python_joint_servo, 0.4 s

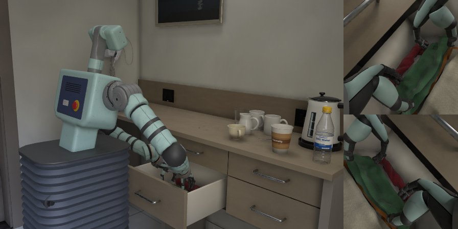R joints 18 53 -45 102 19 -43 66, 437 -255 570, 4 6 -100, 98 20 5, 47, tips 13 10 105, 18 69 105, 3 69 105. L joints 51 4 -75 71 17 -74 101, 438 -117 571, 4 -6 -100, -97 23 -5, 46, tips 13 -10 105, 17 -69 105, 4 -69 105. Torso joints 162. Base. Camera -674 -1306 1259, 67 71 -20, 73 -69 2
right.servo_j([0.312, 0.925, -0.785, 1.787, 0.338, -0.743, 1.152])
right.gripper.move(0.047)
right.move_thumb(0.013, 0.010, 0.105)
right.move_index(0.018, 0.069, 0.105)
right.move_middle(0.003, 0.069, 0.105)
left.servo_j([0.883, 0.062, -1.312, 1.242, 0.293, -1.285, 1.771])
left.gripper.move(0.046)
left.move_thumb(0.013, -0.010, 0.105)
left.move_index(0.017, -0.069, 0.105)
left.move_middle(0.004, -0.069, 0.105)
torso.move(0.162)
base.move(0.000, 0.000, 0.000)

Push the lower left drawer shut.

right.servo_j([0.312, 1.008, -0.752, 1.945, 0.442, -0.865, 1.187])
right.move_thumb(0.013, 0.009, 0.104)
left.servo_j([0.885, 0.103, -1.252, 1.418, 0.393, -1.460, 1.763])
left.gripper.move(0.047)
left.move_middle(0.004, -0.069, 0.106)
